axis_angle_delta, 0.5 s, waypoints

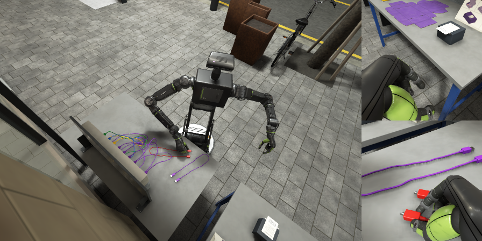R 440 -95 13, -7 61 -79, 99 11 -1, 2, tips 16 35 124, 16 59 125, 7 44 68, -10 40 60, -21 39 54. L 398 459 180, 40 -44 -80, -74 -67 0, 18, tips 15 -24 124, 15 -70 125, 7 -43 74, -10 -41 66, -21 -39 59. Base. Camera 1045 -154 1310, -57 -3 -82, -17 98 8

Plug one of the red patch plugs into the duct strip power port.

right position: 0.0 -0.1 2.6; rotation: -0.53 0.85 -0.02 0.1; gripper: 0.0; thumb: 0.1 1.9 -0.7; index: 0.3 -1.9 -0.8; middle: 0.0 0.0 -0.5; ring: 0.0 0.2 -0.4; little: 0.0 0.1 -0.3
left position: 0.0 0.0 0.0; rotation: 1.00 -0.06 -0.01 0.1; gripper: 1.8; thumb: 0.0 0.0 0.0; index: 0.0 0.0 0.0; middle: 0.0 0.0 0.0; ring: 0.0 0.0 0.0; little: -0.1 0.0 0.0
base: 0.0 0.0 0.0
